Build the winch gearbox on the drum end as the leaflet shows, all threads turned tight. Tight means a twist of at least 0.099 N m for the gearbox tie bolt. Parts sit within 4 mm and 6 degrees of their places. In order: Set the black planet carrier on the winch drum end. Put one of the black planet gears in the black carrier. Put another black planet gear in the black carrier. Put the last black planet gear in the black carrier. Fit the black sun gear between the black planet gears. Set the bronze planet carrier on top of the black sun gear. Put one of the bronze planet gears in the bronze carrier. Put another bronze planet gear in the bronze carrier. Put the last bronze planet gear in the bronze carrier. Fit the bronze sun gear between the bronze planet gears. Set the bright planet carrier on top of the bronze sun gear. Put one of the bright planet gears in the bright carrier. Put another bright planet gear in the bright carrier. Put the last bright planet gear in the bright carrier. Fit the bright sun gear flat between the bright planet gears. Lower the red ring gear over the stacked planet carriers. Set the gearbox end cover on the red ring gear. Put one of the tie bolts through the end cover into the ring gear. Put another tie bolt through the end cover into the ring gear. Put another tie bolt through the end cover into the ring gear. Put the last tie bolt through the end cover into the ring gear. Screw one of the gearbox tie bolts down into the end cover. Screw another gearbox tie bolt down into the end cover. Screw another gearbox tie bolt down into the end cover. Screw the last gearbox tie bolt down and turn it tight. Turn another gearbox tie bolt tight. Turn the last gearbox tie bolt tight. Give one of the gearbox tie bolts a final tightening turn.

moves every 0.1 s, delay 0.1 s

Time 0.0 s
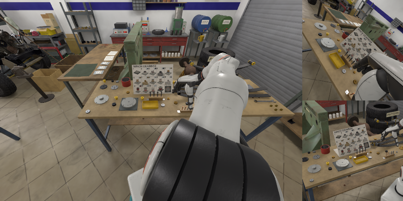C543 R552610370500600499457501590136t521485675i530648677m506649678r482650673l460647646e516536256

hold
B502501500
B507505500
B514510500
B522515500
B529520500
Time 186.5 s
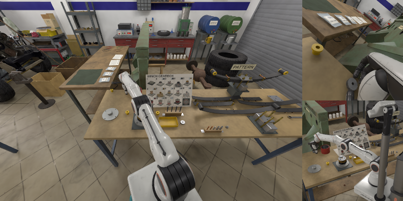C543 R436683476500600500483500599023t524535655i524597655m509562605r486557594l469555585e491606351

hold
Rt500502500i500496501
Rt500497500i501496501
R501503497t500500499i500498500
Rt500509497i501492497m500500497r500500497l501501497
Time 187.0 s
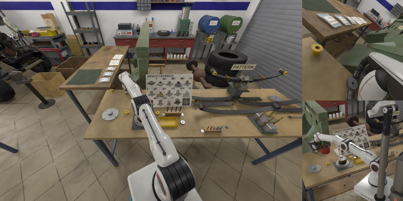C543 R436682476500600500483500599018t524538655i524594656m509562605r486557594l469555585e491606351

Rt501516494i502486494m500499495r500500496l501501496
Rt502517494i503485493r500500496
Rt502517494i503484494m500500495r500500496l501501496
Rm500500495r500500496
Rm500500496r500501496l501501497
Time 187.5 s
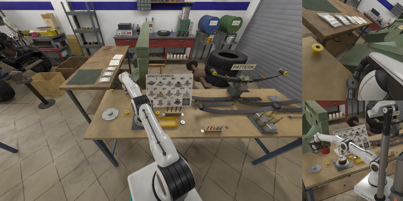C543 R436683476500600500483500599013t524541653i525591655m509561598r486557588l470557579e491606351

Rm500500496r500501496l500501497
Rm500500496r500501496l500501497
R500495498
R500484498m500501497r499501497l500501497
R504473494500503500500t502514495i502485494r499501497
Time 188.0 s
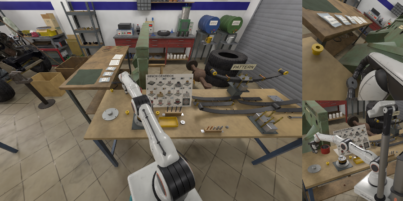C543 R436682476500600499483500599013t524541654i525591655m509561592r486558583l470558575e491606351

R510468486500508500500t502515494m500502498r499502498l500501498
R514469479500512500500t502514495i502486494m500502498r500502498
R517471475500516499500t502516494i503484493r500502499
R520474471500518499500
R523477465499518499500
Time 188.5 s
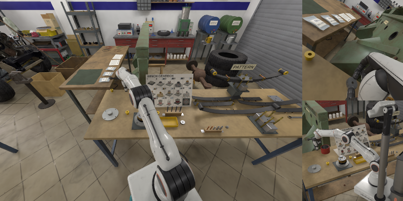C543 R442667467499600501503499600015t524541654i525591655m509564589r486561580l469559572e492584343

R525479460499517499500
R526482456498515499500
R526485454498514498500
R527488454498512498500
R527490453498511498500
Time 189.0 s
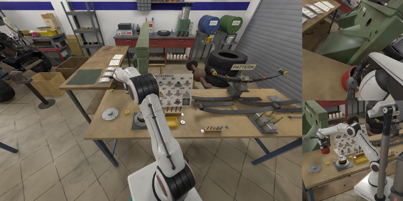C543 R455657445499600502532499595015t524541654i525591655m509564589r486561580l469559572e497560327

R526492453498510499500
R526493453498509499500
R527494453498509499500
R526494452498509499500
R526495452498508499500
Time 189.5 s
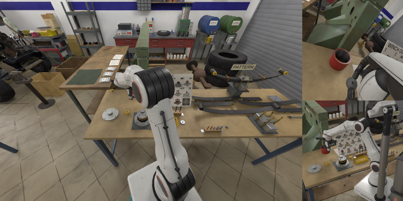C543 R469653420499600502549499587015t524541654i525591655m509564589r486561580l469559572e505545309

R526495452498508499500
R526495452498508499500
R526495452498508499500
R526495453498508499500
R525496453498508499500
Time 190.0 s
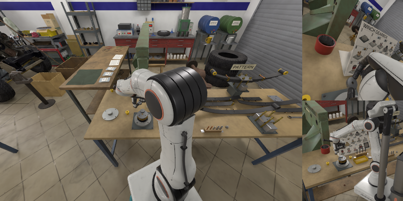C543 R483650394499600502561499579015t524541654i525591655m509564589r486561580l469559572e515536290

R525499453498508499500
R522505459498507499500
R514514474498504499500
R507519488498502499500
R503513497
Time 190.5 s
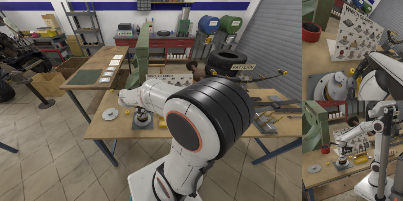C543 R493654375500600502569499572015t524541654i525591655m509564589r486561580l469559572e524534275

hold
hold
hold
R501503500
R501507500
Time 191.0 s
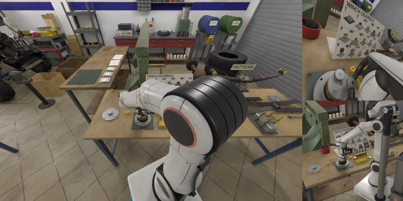C543 R494656374500600500569499572015t524541654i525591655m509564589r486561580l469559572e523534277

R501507500
R501505500
hold
hold
hold
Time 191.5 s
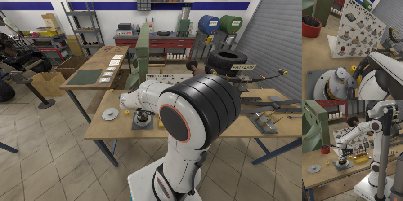C543 R494659374501600500569500572015t524541654i525591655m509564589r486561580l469559572e522534278

R500504499
R500507499
R501505500
R501501500500500501500
hold
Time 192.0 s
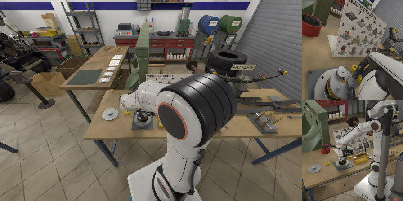C543 R494661374501600500569499572015t524541654i525591655m509564589r486561580l469559572e522534279

hold
Rt501509497i501492497
Rt500501500i500499500
Rt500499500i500501500
Rt500499500i500501500
Rt500498500i500502500
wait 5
R501490499
R502479499500501500500t499497500i499503501
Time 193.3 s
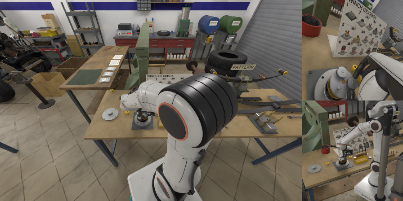C543 R494661374500600500569500572019t524538654i525593655m509564589r486561580l469559572e522534279

R505477500500507500500i499504501m500498507r500497504l500500503
R510484500499513500500m500499508r501497509l499499505
R514493500499516500500m500500508r500500507l501495506
R516498500500517499500i500501500m500500509r500499504l501497507
R516500500500518499500r499500503l501500504
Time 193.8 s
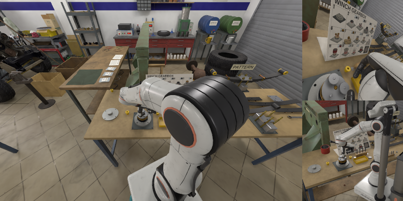C543 R498652374499600500580500560023t523535654i524597656m509563597r486558587l468557577e523534277

R516500500500518500500m499499506l501501504
R516501500499518500500r500500503
R516501500499518499500r500500503
R516500500499518499500r500500503l500499502
R516500500500518500500r500499502
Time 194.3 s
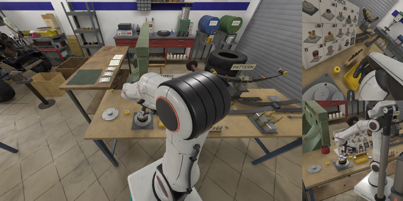C543 R506652374500600500596500529023t523535654i524598656m508562605r486558592l470556583e520534283

R515500500500518500500
R516500500500519499500
R516500500499518499500
R516501500499518500500
R516500500500518500500
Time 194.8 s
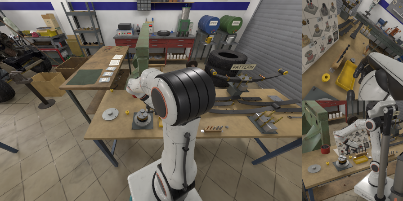C543 R514652374500600500600500495023t523535654i524598656m508562605r486557594l469555585e519536290

R516500500500518500500
R516500499500518499500
R515500500500518499500
R515500500499517500500
R516500500499517500500
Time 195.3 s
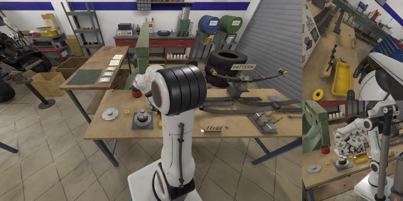C543 R523653374500600501592500461023t523535654i524598656m508562605r486557594l469555585e518537297

R516500499500518500500
R516500499500518500500
R516500500500518500500
R516500500500518500500
R516500499500518500500
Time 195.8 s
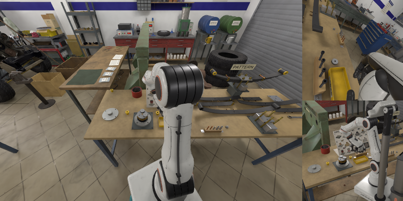C543 R531653375500600500573500432023t523535654i524598656m508562605r486557594l469555585e521540304

R516500499500518500500
R516500499500517500500
R515500500500517500500
R516500500500518500500
R515499499499518500500
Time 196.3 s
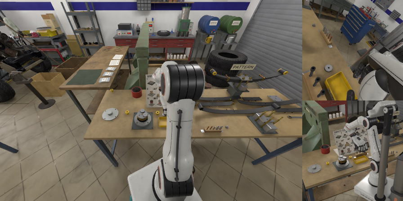C543 R540653375500600500546500411023t523535654i524598656m508562605r486557594l469555585e525542309

R516500499499518500500
R516500500500518500500
R516500499501518500500
R516499499501517500500
R515500499500517500500
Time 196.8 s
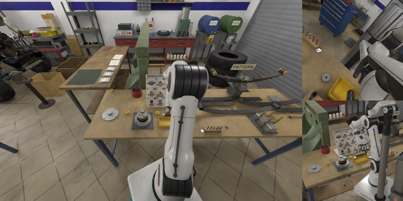C543 R548653375500600500513500401023t523535654i524598656m508562605r486557594l469555585e530544314

R515500499500518500500
R515500499500518500500
R516499499500518500500
R516500499500518500500
R515500499501517500500
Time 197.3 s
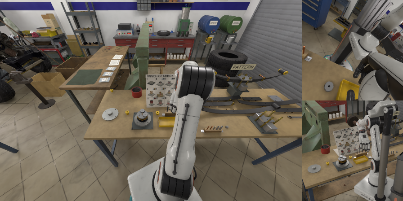C543 R556653375500600500478500402023t523535654i524598656m508562605r486557594l469555585e537546317

R515501499501518500500
R515504499500518500500
R513518499500515500500
R510531499501512500500
R506533499501508500500
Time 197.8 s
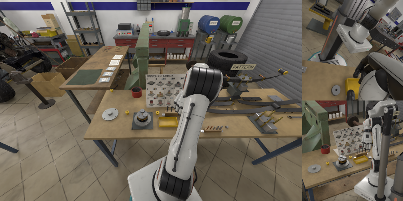C543 R564655375500600499450500413023t523535654i524598656m508562605r486557594l469555585e544549319

R503526499
R500514499
hold
hold
hold
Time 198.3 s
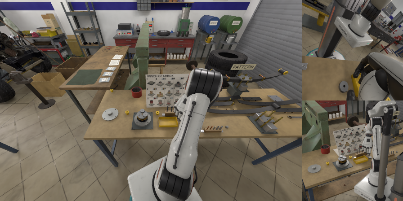C543 R566669375500600500442500418023t523535654i524598656m508562605r486557594l469555585e547552322

hold
R499500499
hold
R499499498
hold
R499499499
hold
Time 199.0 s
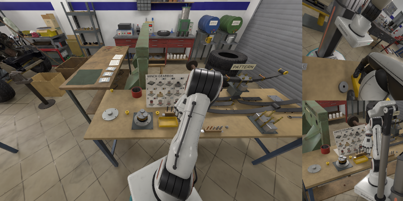C543 R566668374500600500442500418023t523535654i524598656m508562605r486557594l469555585e547552322

R500504499
R501511497
R502517496
R502520496
R501520497
